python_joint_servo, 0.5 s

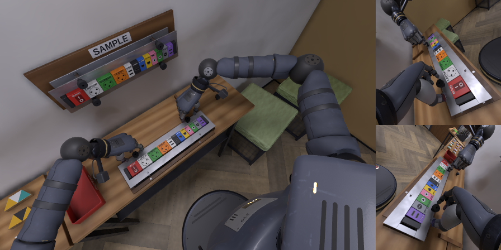R joints 98 37 -102 91 125 -58 -53, 518 -75 68, 0 0 -100, -10 100 0, 27, tips 15 18 124, 15 76 126, 6 43 74, -10 40 66, -21 39 60. L joints 81 60 -78 103 112 -67 -46, 489 200 68, 0 0 -100, -10 100 0, 29, tips 15 -18 124, 15 -82 126, 6 -43 74, -10 -40 66, -21 -39 59. Torso joints 546. Base. Camera 181 132 711, 41 -25 -88, -54 -84 -2
right.servo_j([1.707, 0.653, -1.777, 1.591, 2.187, -1.009, -0.929])
right.gripper.move(0.027)
right.move_thumb(0.015, 0.018, 0.124)
right.move_index(0.015, 0.076, 0.126)
right.move_middle(0.006, 0.043, 0.074)
right.move_ring(-0.010, 0.040, 0.066)
right.move_little(-0.021, 0.039, 0.060)
left.servo_j([1.407, 1.040, -1.369, 1.794, 1.950, -1.176, -0.804])
left.gripper.move(0.029)
left.move_thumb(0.015, -0.018, 0.124)
left.move_index(0.015, -0.082, 0.126)
left.move_middle(0.006, -0.043, 0.074)
left.move_ring(-0.010, -0.040, 0.066)
left.move_little(-0.021, -0.039, 0.059)
torso.move(0.546)
base.move(0.000, 0.000, 0.000)

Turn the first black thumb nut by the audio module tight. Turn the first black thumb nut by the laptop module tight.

right.servo_j([1.670, 0.605, -1.731, 1.516, 2.226, -1.124, -1.091])
right.gripper.move(0.013)
right.move_thumb(0.016, 0.031, 0.122)
right.move_index(0.016, 0.063, 0.123)
right.move_middle(0.006, 0.043, 0.073)
right.move_ring(-0.010, 0.040, 0.065)
right.move_little(-0.021, 0.039, 0.059)
left.servo_j([1.410, 1.063, -1.381, 1.855, 1.868, -1.096, -0.623])
left.gripper.move(0.021)
left.move_thumb(0.015, -0.024, 0.124)
left.move_index(0.016, -0.069, 0.124)
left.move_middle(0.006, -0.044, 0.074)
